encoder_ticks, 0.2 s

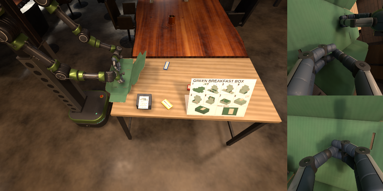R joints -6 15 66 55 -75 66, 598 -46 818, 29 25 -92, 21 -96 -19, 0, tips 0 -1 143, 12 2 144, -12 -1 141. L joints 10 19 40 88 -105 33, 527 72 838, 22 -84 -50, -37 -54 75, 0, tips 0 2 145, 12 -6 146, -12 -6 146. Torso joints 707. Base. Camera 938 -889 1817, -11 56 -82, 99 8 -7
1976,2222,2802,2675,1198,2803,0,0,-1,143,12,2,144,-12,-1,141,2166,2262,2501,3046,851,2426,0,0,2,145,12,-6,146,-12,-6,146,707,0,0,2048

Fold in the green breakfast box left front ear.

1974,2222,2783,2675,1208,2794,0,0,18,131,12,-12,137,-12,-11,137,2172,2261,2496,3059,855,2418,0,0,2,144,12,-5,146,-12,-4,145,707,0,0,2048
